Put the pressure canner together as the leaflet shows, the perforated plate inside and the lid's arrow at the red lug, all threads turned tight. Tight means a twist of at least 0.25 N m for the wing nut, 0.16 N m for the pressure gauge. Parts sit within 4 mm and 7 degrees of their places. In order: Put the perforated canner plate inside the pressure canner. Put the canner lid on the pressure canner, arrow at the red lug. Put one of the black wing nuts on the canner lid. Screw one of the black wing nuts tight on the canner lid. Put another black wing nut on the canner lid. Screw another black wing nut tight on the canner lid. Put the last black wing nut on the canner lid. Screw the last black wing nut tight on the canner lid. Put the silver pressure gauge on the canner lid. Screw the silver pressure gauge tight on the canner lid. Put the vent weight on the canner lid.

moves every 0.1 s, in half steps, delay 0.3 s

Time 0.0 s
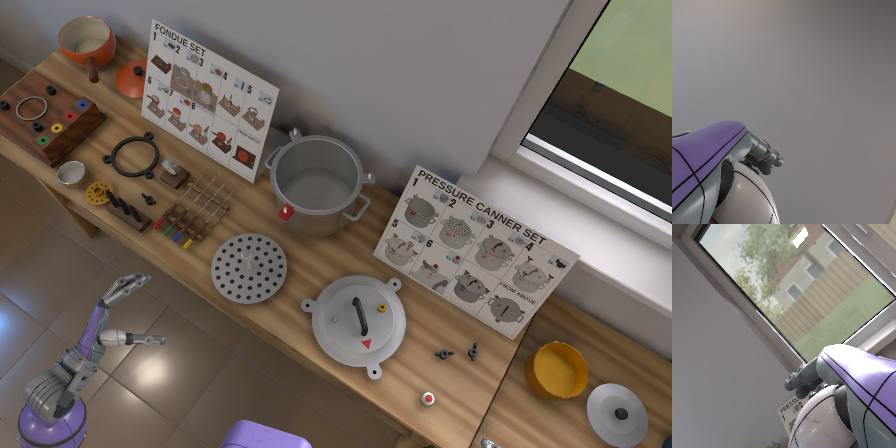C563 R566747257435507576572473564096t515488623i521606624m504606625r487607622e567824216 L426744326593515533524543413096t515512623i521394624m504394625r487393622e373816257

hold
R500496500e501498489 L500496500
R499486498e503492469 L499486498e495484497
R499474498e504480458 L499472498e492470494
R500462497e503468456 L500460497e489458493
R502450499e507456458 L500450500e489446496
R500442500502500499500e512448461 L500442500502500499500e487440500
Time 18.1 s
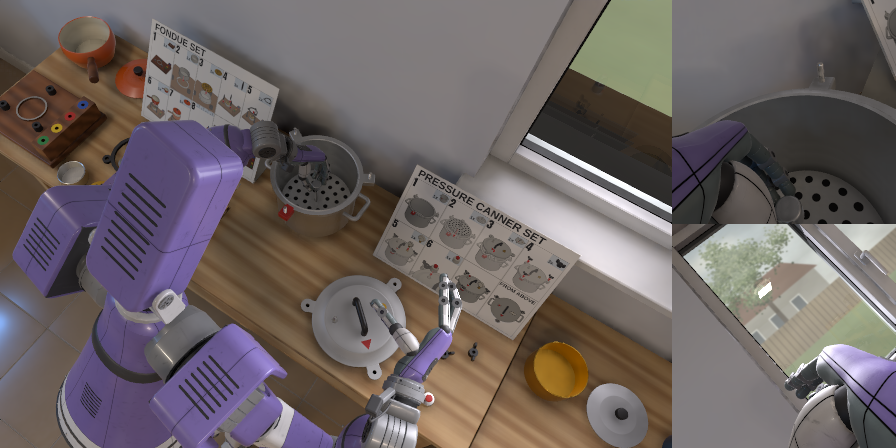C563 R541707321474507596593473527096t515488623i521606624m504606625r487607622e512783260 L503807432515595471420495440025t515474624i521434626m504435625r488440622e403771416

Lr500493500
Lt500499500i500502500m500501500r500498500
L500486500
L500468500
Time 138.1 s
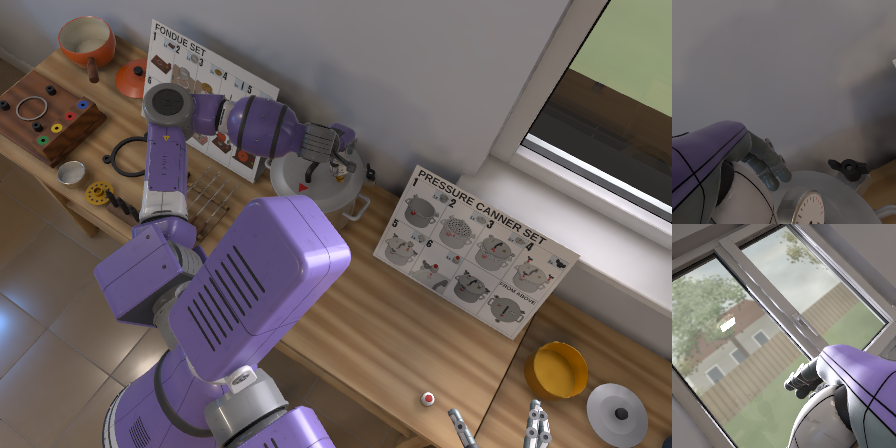C563 R569707275496507600596473506096t515488623i521606624m504606625r487607622e527783222 L515773431501600500461500408058t518491624i523418625m507418625r490460566e429715415

L535500526500478500500t499495500
L541500512500480500500e561486499
L542500494500480500500t502495500
L536500475503482500500t505497500
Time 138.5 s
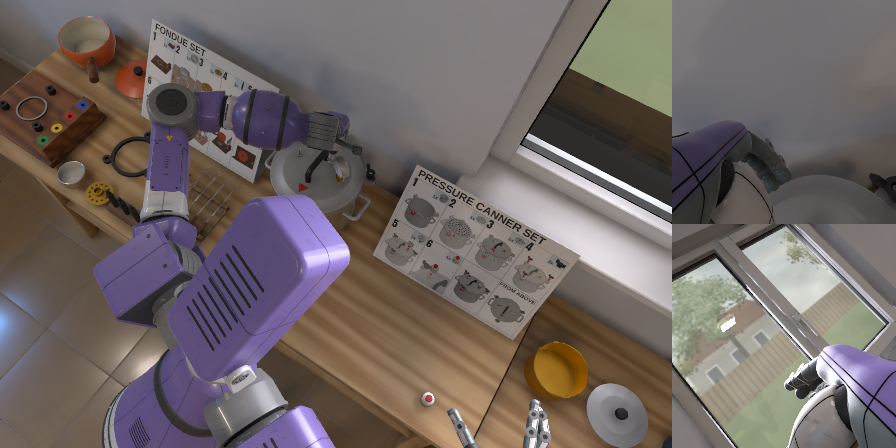C563 R569706275496507600596473506096t515488623i521606624m504606625r487607622e527783222 L516773440500600500477500403059t512493624i523418625m507418625r490460566e436715415

L524502460501484502500
L510502453500484500500t505502500
L490502454500486500500t503504501
L474502456500488500500
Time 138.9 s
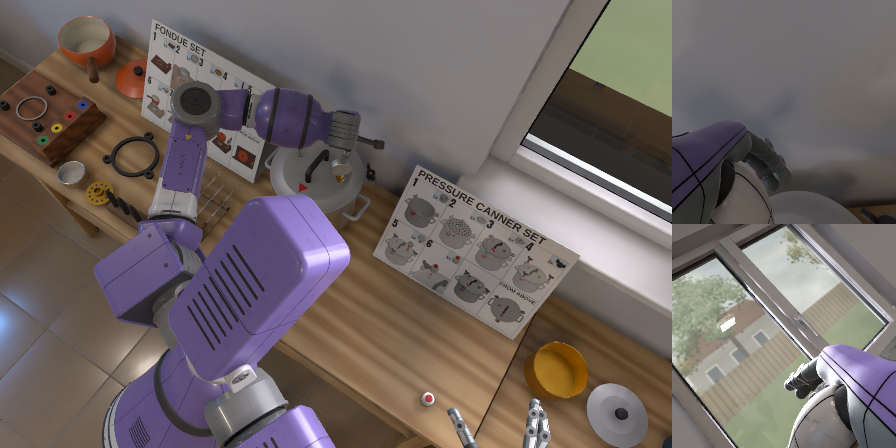C563 R569707276496507600596473506096t515488623i521606624m504606625r487607622e528784222 L523773438500600500490500400051t513484624i523418625m507418625r490460566e447713414

L460500471500490500500t499505500
L453500484500494500500t498504500
L454500504501496502500t497503500e459498503
L460500518498496501500t496502500e464496501
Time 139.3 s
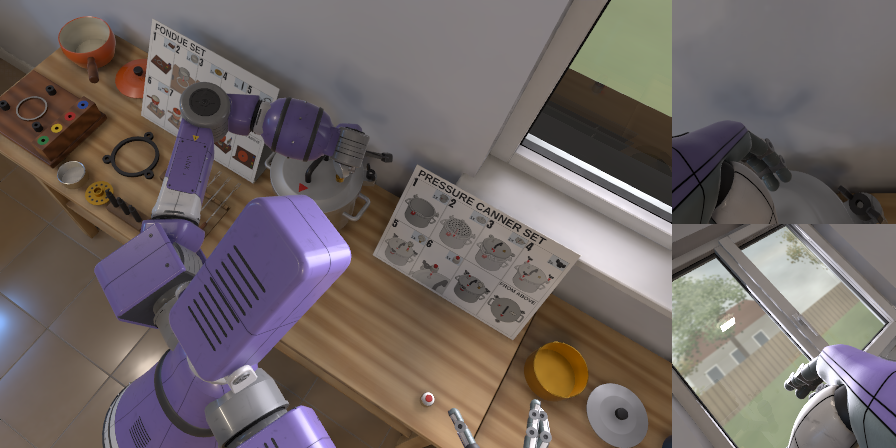C563 R569707275496507600596473506096t515488623i521606624m504606625r487607622e528784222 L521773429500600500500500400054t519487625i523418625m507418625r490460566e446713414

L486500509498498501500t495500500
L508500491
L525500477t497498500
L526498475t500498499
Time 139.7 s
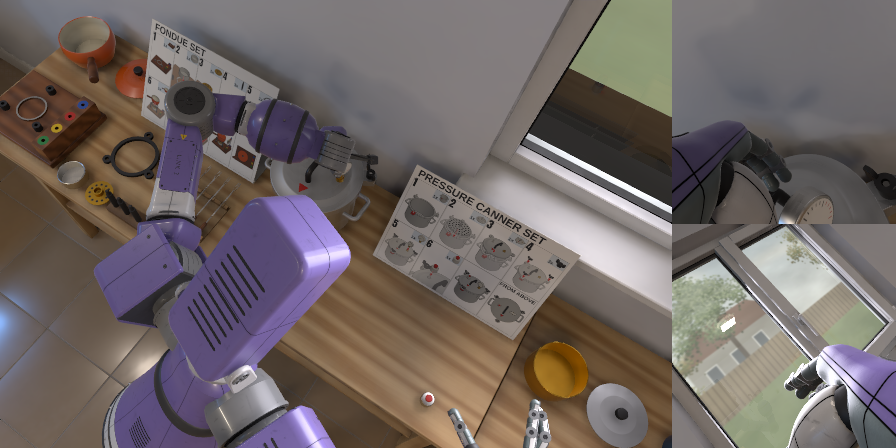C563 R569706275496507600596473506096t515488623i521606624m504606625r487607622e527783223 L513773430500600500504500400058t516492625i523418625m507418625r490460566e439712415

L517498483t501499499
Lt502499500
hold
hold
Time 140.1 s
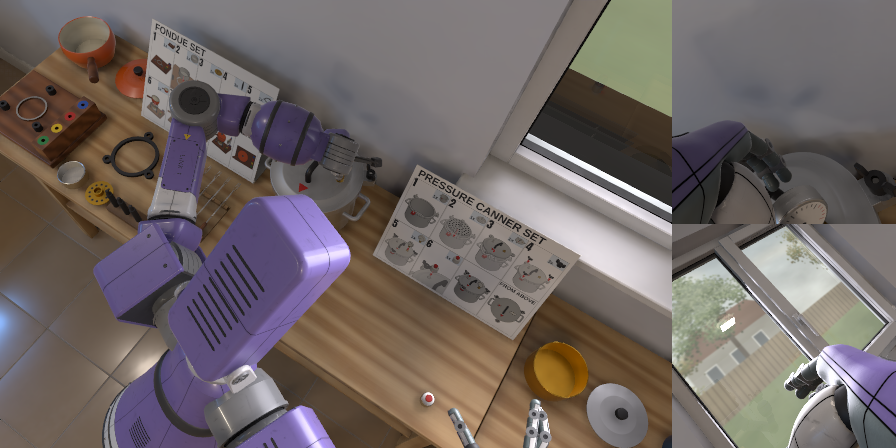C563 R569707275496507600596473506096t515488623i521606624m504606625r487607622e527783223 L517773426500600500503500400056t514489624i523418625m507418625r490460566e444712414

Lt500498500i500502500m500502500
Lt500492500i500508500m500507500
Lt500488500i500512500m500511500
Lt500489500i500512500m500511500
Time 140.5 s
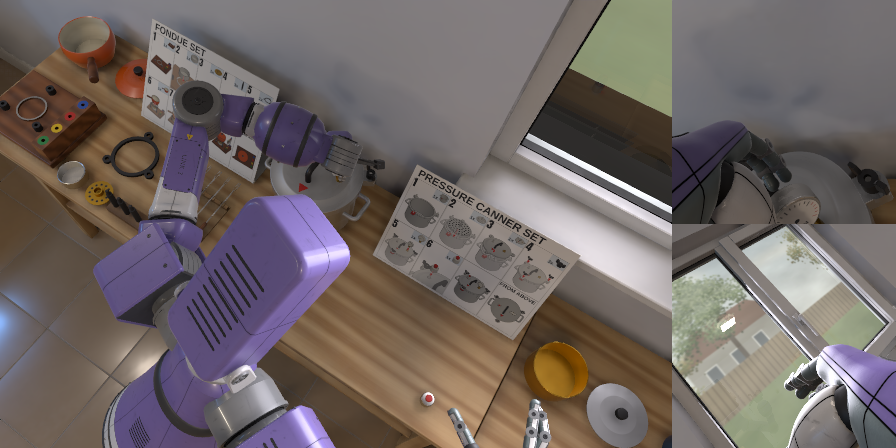C563 R569707275496507600596473506096t515488623i521606624m504606625r487607622e527783223 L517773425500600500503500400055t515488624i523418625m507419625r490460566e445712414

Lt500490500i500511500m500511500
Lt500490500i500511500m500511500
Lt500490500i500505500m500510500
Lt500496500i501500500m500505500
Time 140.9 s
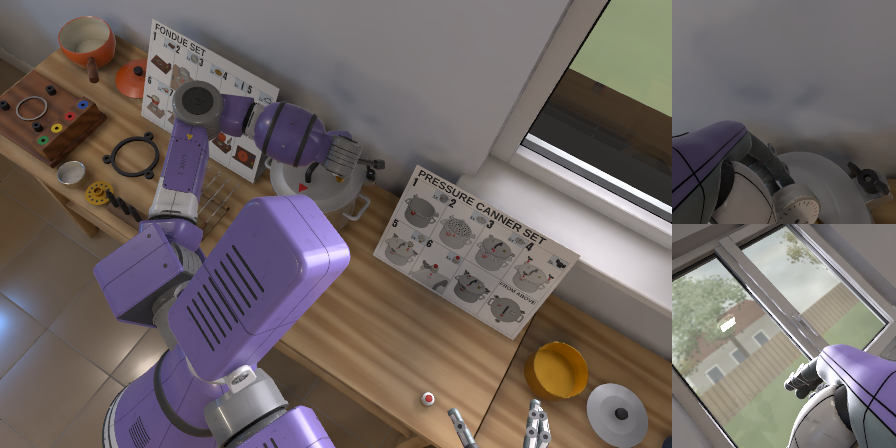C563 R569707275496507600596473506096t515488623i521606624m504606625r487607622e527783223 L517773425500600500503500400028t515476624i523433625m507432625r490460566e445712414

Lt500497499i500504499
Lt501482493i498512496m499507496r500499498
Lt503470487i497518494m499514493r500500497
Lt504468485i497519493m499515492r500500497
L500500500500504500500t504468485i497519493m499515493r500500497
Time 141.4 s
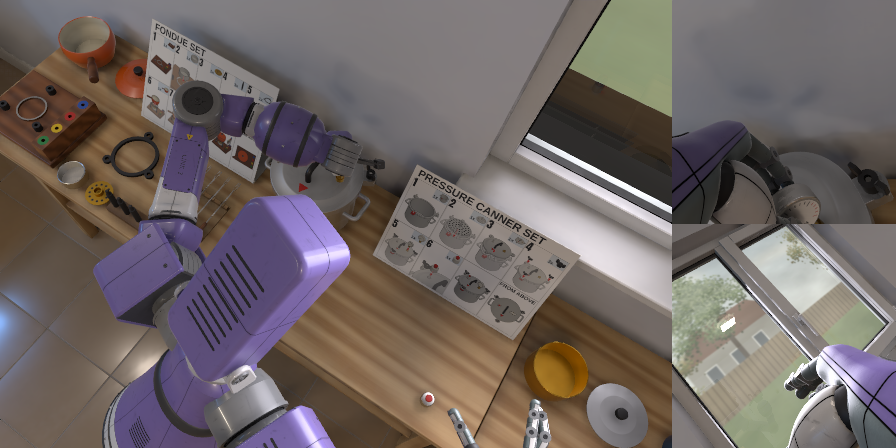C563 R569707275496507600596473506096t515488623i521606624m504606625r487607622e527783223 L517773425500600500503500400016t515469624i524437626m507440625r490460566e445712414

L500500500500530500500r500500497
L500500500500560500500t503470486i497518493m498514493r500500497
L500500500500578500500t503473488i498517494m498513494r500500497
L498500501500580500500t503475490i498515495m498512495r500499497e426510499
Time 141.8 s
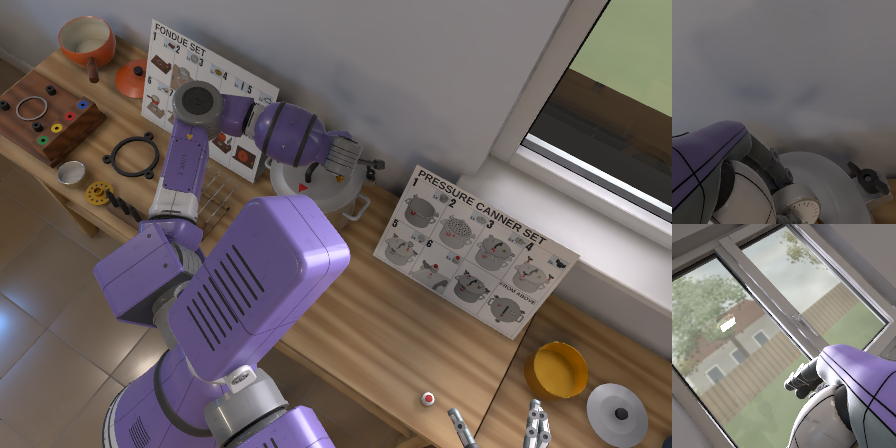C563 R569707275496507600596473506096t515488623i521606624m504606625r487607622e527783223 L517773425500600500495500400012t515467624i523439625m508441625r490460561e442712415

L498500501499580498500t502477491i498514495m498511495
L497500503499576498500t501478491i497514495m499509495r500499498
L497500503500570500500t500479492i498513495m499508496r500499498
L498500504500566500500t498480493i498514495m500506497
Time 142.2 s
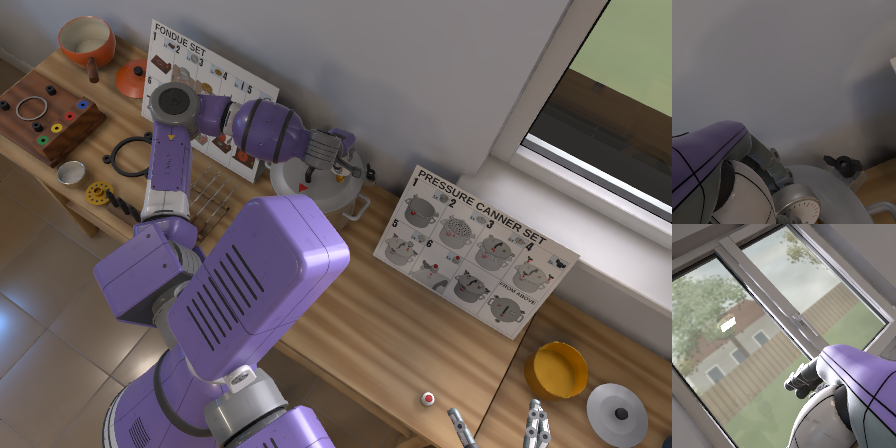C563 R569707275496507600596473506096t515488623i521606624m504606625r487607622e527783223 L517773426500600501449500414013t517468624i524438626m507442625r490459558e428715415

L498500504499564498500t496478492i498517495r500499499
L498500504499560498500t494476491i498518494m500506498
L500500503500552500500t492477491m500505498
L501500502500544500500t491478491i498516494m500504498
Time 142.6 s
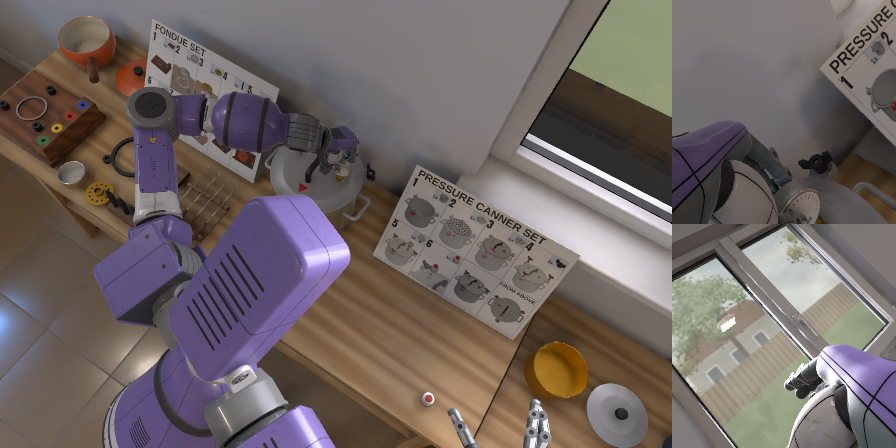C563 R569707275496507600596473506096t515488623i521606624m504606625r487607622e527783223 L517773426500600501414500449013t522468624i524436626m506444623r490458556e420718414

L500500500498530501500t488478492i498516495m500502499
L500500500t485479492m500499500
hold
Lt483480492
